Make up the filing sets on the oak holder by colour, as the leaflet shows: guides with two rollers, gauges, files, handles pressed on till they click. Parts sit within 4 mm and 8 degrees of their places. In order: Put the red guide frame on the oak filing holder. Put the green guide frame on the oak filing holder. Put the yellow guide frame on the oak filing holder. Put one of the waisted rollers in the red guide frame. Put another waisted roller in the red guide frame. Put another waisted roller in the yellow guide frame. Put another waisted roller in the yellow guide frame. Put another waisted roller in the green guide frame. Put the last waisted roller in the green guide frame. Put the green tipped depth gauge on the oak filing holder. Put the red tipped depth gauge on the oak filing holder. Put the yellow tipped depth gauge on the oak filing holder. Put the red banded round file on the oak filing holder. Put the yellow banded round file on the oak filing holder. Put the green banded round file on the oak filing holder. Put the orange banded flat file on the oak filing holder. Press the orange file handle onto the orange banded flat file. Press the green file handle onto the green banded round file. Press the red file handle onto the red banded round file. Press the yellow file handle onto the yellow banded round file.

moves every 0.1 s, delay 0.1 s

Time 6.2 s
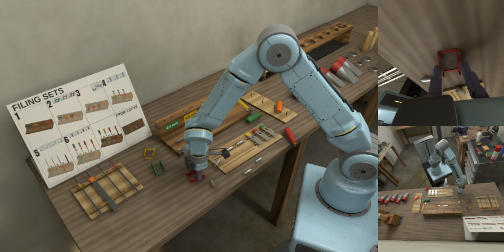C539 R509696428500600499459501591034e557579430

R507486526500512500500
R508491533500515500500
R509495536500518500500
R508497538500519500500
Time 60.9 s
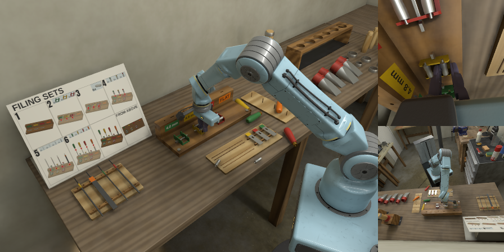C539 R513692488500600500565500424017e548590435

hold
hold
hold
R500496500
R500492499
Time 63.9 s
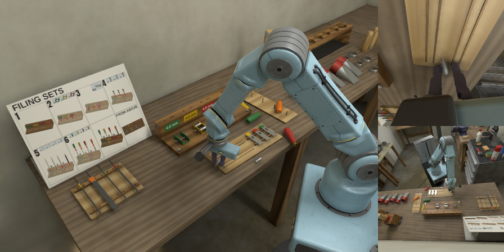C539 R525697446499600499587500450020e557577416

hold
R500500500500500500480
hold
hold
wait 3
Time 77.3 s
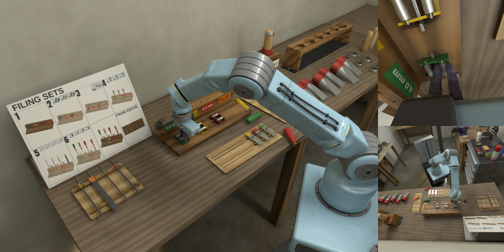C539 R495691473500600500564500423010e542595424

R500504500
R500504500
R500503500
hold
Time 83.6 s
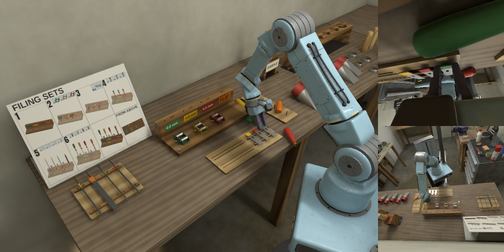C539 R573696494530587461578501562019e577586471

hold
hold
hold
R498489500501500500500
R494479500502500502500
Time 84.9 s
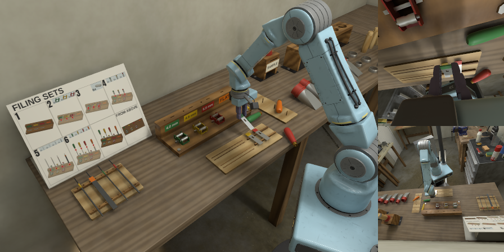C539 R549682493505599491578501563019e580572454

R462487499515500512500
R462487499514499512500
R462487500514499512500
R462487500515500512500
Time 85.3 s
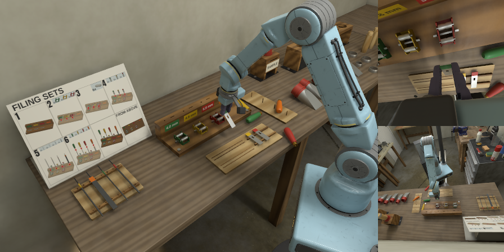C539 R532676493487598513577502564019e579569445

R461486499515500513500
R462486499515500513500
R462487500515500512500
R462487499515500512500
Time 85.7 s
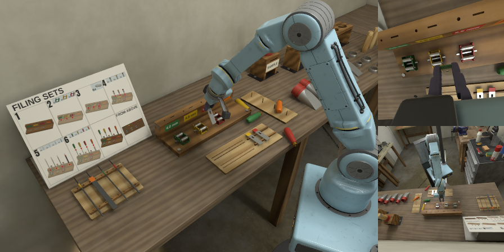C539 R515670492469589534577502564019e574568437

R462486499515500512500
R462486499515500512500
R462486499515500512500
R464486500515500512500
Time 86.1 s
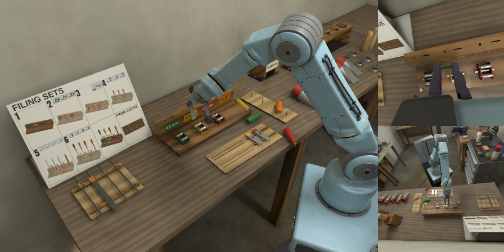C539 R499664492455573551576502565019e565571424

R464486499515500512500
R466489499514500511500
R477498499509500507500
R489507500505500504500
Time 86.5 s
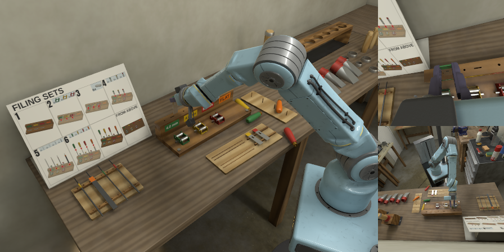C539 R484659491444553564576501565019e554579411

R497507501
hold
hold
hold
R502503501497499503500
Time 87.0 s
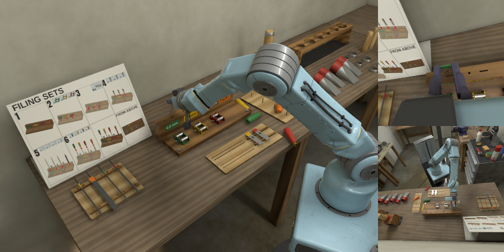C539 R482661491443550565576501565019e550583409

R504505501494499506500
R504505502495500506500
R501504501497500504500
R500503502
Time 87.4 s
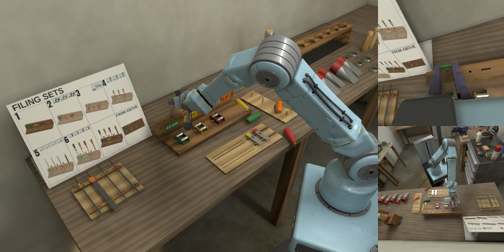C539 R483663492439550562575510565019e552581415

R500501503
R500501501
R500502500501500499500
R498503498504500495500
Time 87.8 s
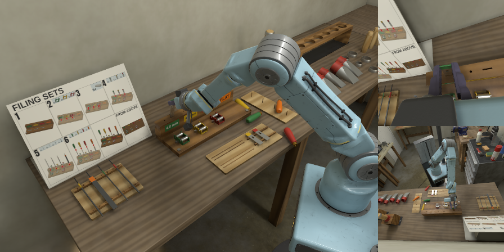C539 R484664492439550561575512565019e552581417

R496503495507500492500
R497501496505500495500
hold
hold
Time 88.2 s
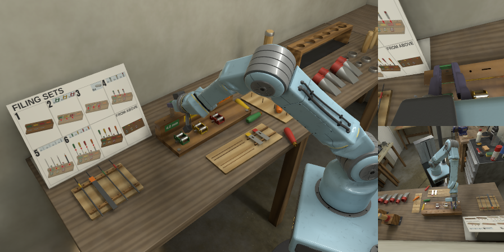C539 R482665491442550565575501566019e549585410

hold
R500503500
R500507500
R500512500
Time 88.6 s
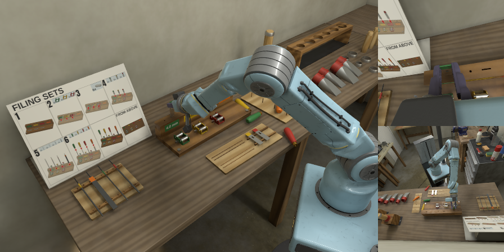C539 R483666491442550565575502566019e549585410

R500515500
R500512500
R500507500
R500504500
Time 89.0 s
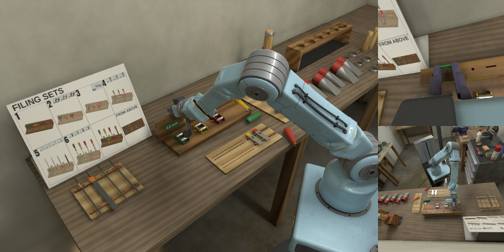C539 R482671491442550565575502566019e546588411

hold
hold
R500500500500500500510
R500500500500500500506
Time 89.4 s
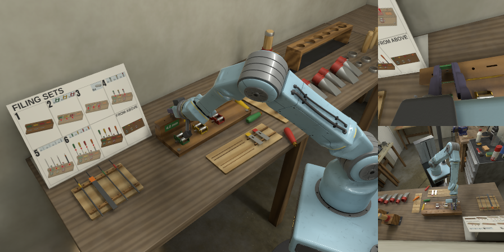C539 R482671491442550565575501566019e545588411

hold
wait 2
R499500499
R498500499
hold
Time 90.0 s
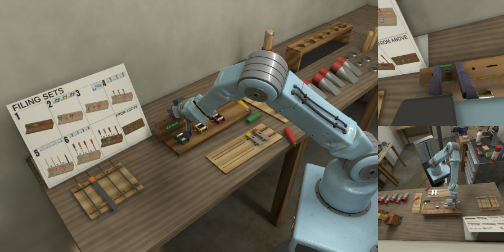C539 R482671491442550565575502566025e545588411

hold
hold
hold
R502498498
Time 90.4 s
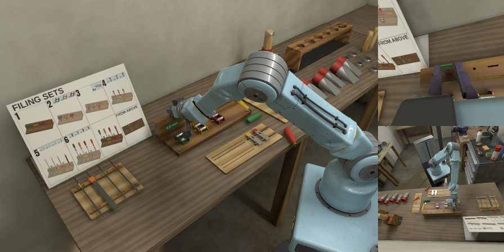C539 R482671491442550565575501566025e545589411

R505496495
R510493490499500499500
R515492487498500498503
R522494489495500496500
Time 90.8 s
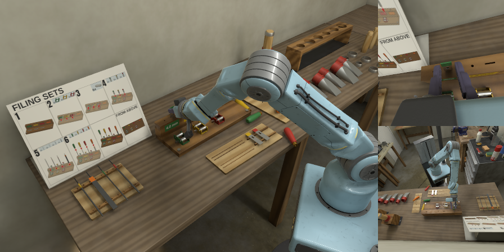C539 R484670489443551565575501566025e547586409

R526500493491500493500
R529506499488500490500
R531510502486500488500
R531511503485500487500
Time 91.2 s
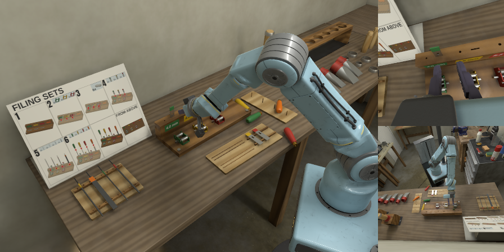C539 R495669485448563558576502566028e556577413

R531510503485500487500
R531510503485501488500
R532510503485501488500
R532510502485500487500
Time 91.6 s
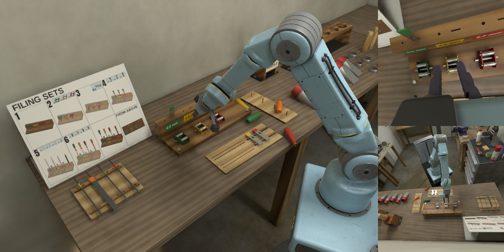C539 R508674487462582542576502565028e566571427

R531509502485500487500
R531509502485500488500
R531510503485500488500
R531510503485500488500
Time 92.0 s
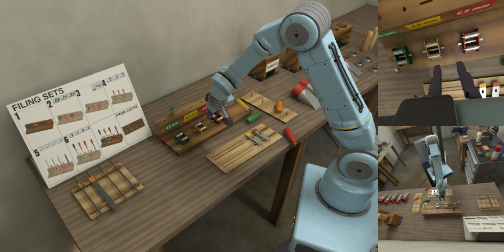C539 R522678487479595523577502564028e574569440

R531509502484500487500
R532508502485500487500
R531508502485501488500
R532509503485501488500
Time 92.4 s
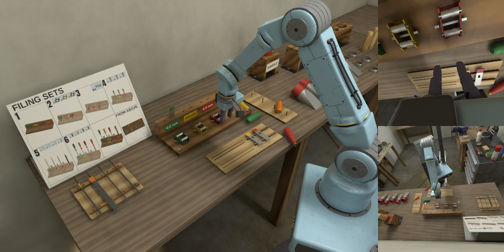C539 R536682489497600501577501564028e577571449

R531508503485500488500
R532507502485500487500
R531507502486500488500
R530508501486500488500
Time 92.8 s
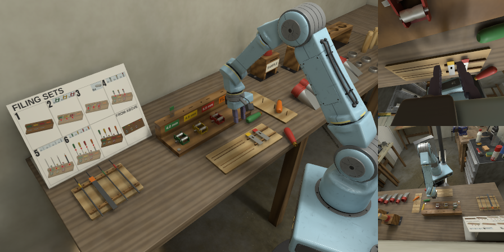C539 R550685490516596479578501563028e578576458

R529508501487500489500
R522511499491500492500
R514512497495500496500
R505508497
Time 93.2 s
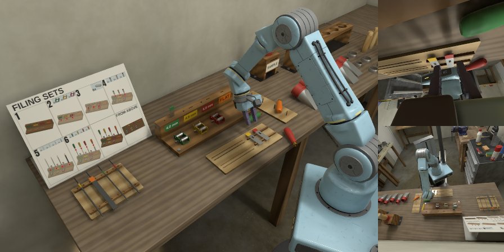C539 R561689490530588462578501563028e577582466

hold
R500500499
hold
hold
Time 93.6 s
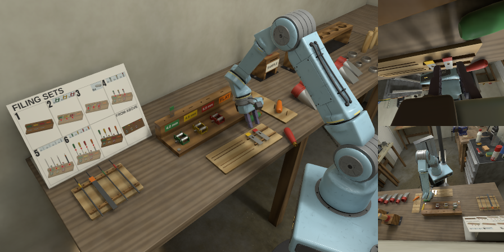C539 R563691489531587461578501563028e576583467

R501502499
R502506498
R504510496
R506511496
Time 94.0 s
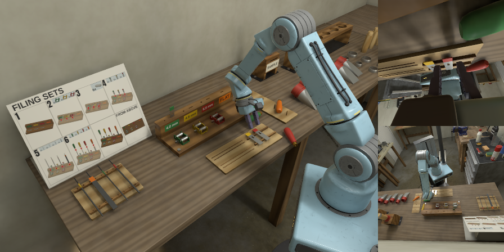C539 R563692489530587461578501563028e576584467

R505509497
R504506499
hold
hold
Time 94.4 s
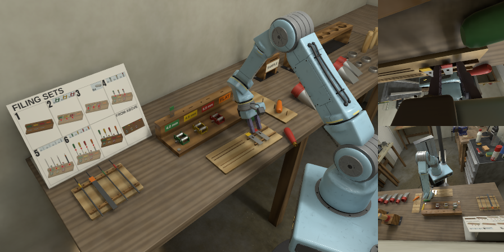C539 R565696487531587461578501563028e576585469

R500500500500500500472
hold
hold
hold
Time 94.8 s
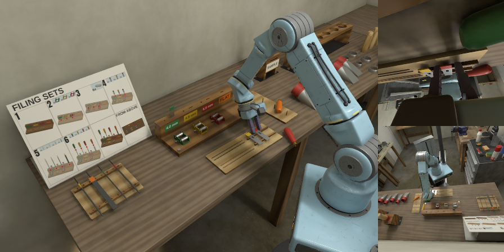C539 R566696488531587461578501562020e576585469

hold
hold
hold
hold
R499489500501500500500
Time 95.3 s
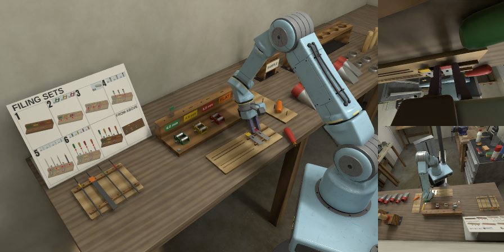C539 R566696487531587461578501562019e576585469

R497479502502500502500
R492478506506500505500
R487482510510500508500
R483486512512500510500
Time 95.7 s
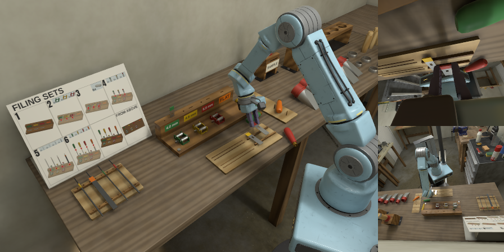C539 R563689489526591466578501563019e578580465

R481487514514500511500
R480489515515500512500
R480488515515500512500
R480488515515499512500
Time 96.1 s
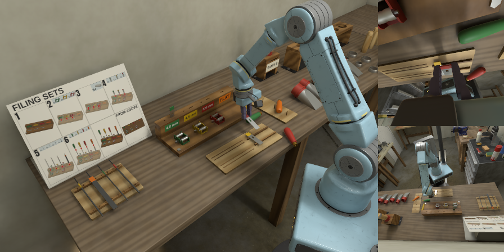C539 R555683495510599486578501563019e582574459

R480488515515499512500
R480488515515500512500
R480487515514500512500
R480487515515500512500
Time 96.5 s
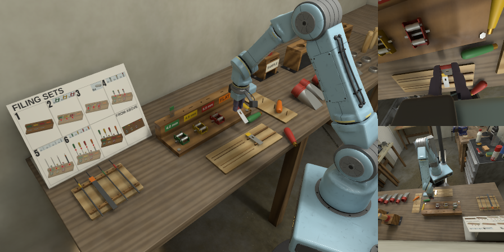C539 R546678502492599508577501564019e585569453

R481487515515500512500
R480486514515500512500
R480486514515499513500
R480486514515499513500
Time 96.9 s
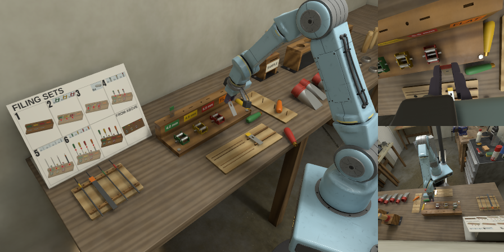C539 R537672508474592529577501564019e587567450

R481486515515500512500
R480486514515500512500
R480485514515500512500
R481485514514500512500
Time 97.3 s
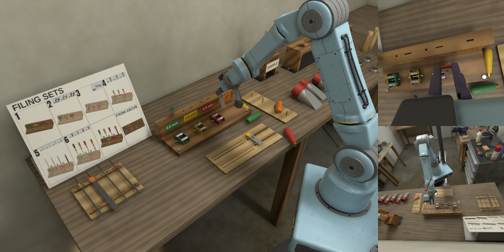C539 R529666514458577548576501565019e587566449

R481485514514500512500
R482487514514499512500
R483490512514499511500
R489499508509500508500
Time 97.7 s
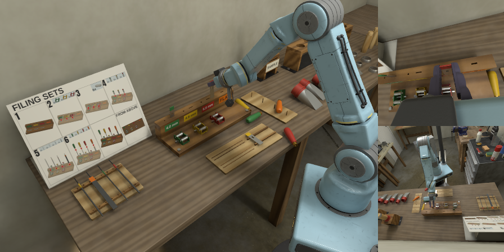C539 R521660520446557562576501565019e584568450

R494506503505500504500
R498506502
hold
R501500500
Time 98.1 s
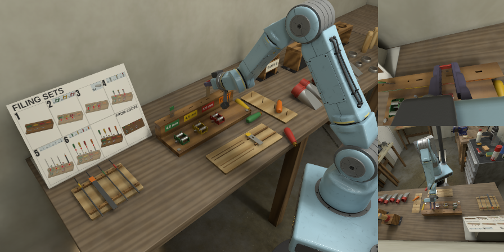C539 R518661522443550566576500566019e581571453

hold
R500501500
R502503501497500504500
R504505502494500507500
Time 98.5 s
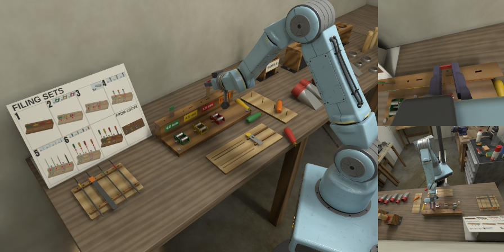C539 R518661522443550565576501566019e581571453

R505505502495500506500
R502504501497500503500
R500503502
R500502503
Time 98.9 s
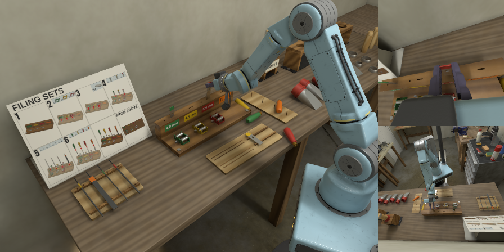C539 R520663523439550562575511565019e585572458

hold
R500501500501500499500
R498502497504500496500
R496503495506500493500
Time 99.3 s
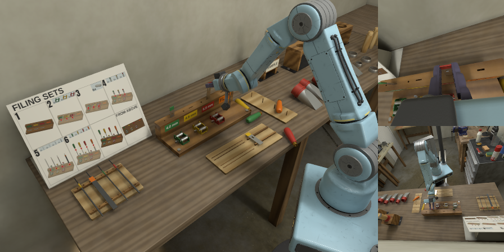C539 R519664523440550563575509565019e584572458

R497502496505500494500
R499500499
hold
hold
R500503500
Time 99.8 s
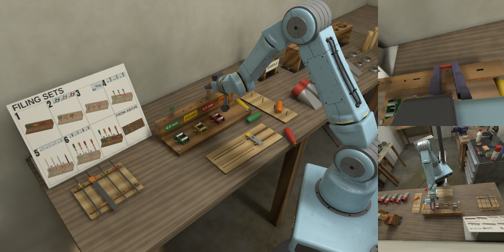C539 R518664522443550566576501565019e580573454

R500507500
R500512500
R500515500
R500513500
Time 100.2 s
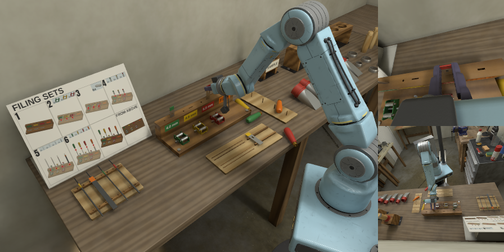C539 R518667522443550566576500565019e578574456

R500508500
hold
R500501500
hold
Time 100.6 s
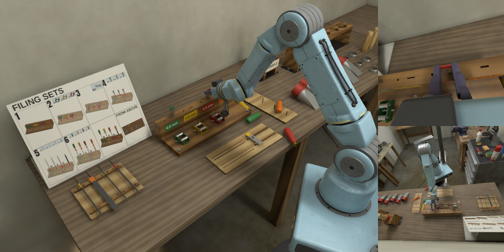C539 R518671522443550566576501565019e577576458

hold
R500500500500500500510
R500500500500500500506
hold
hold
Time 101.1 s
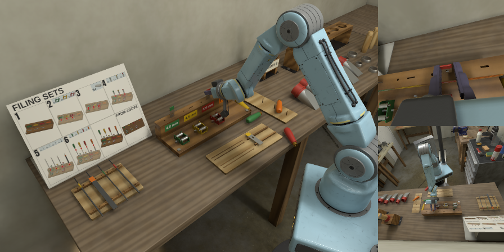C539 R519671522443550566576501565027e577576458

hold
R499500499
R498500499
hold
hold
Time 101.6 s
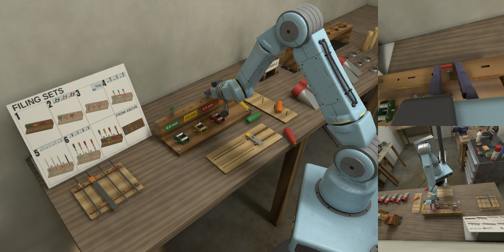C539 R518671522443550566576501565025e576576458

hold
R500500499
hold
R501499499
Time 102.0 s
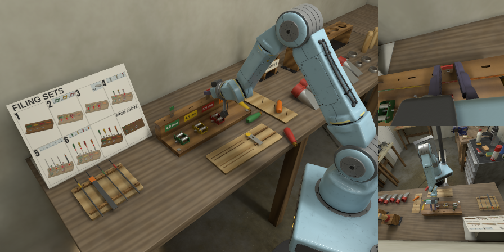C539 R518671522443550566576501565025e576576458

R502498497
R506495493
R511491487499500499500
R515492484496500497503
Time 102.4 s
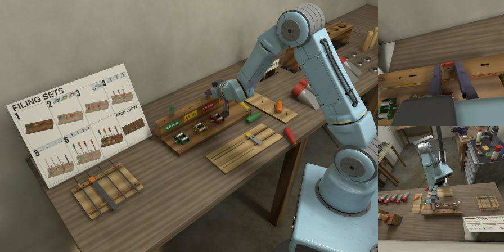C539 R519670520443550566576501565025e577575456

R515497483493500494500
R514504485490500492500
R513508486487500489500
R513510488485500488500
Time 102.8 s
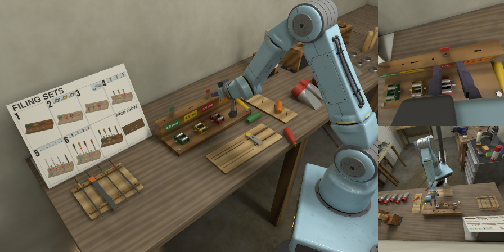C539 R526669513447560560576501565028e582569451

R512510488485500488500
R513511488485501487500
R513510487485501487500
R512510487485500488500
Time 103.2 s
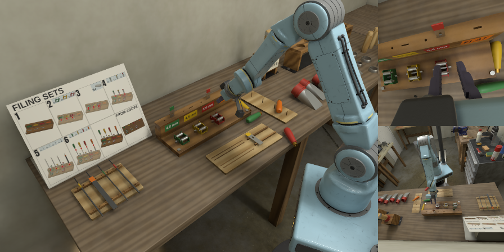C539 R531673508461580545576501564028e584567448

R513509487485500488500
R513510486485500488500
R513510486485500488500
R513509487485500487500
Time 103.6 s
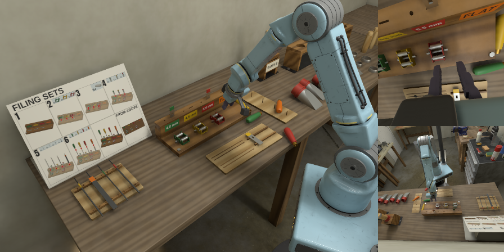C539 R537677502477594526577502564028e584568449

R512509487485500487500
R512508487485501488500
R514509487485501488500
R513508487486500488500
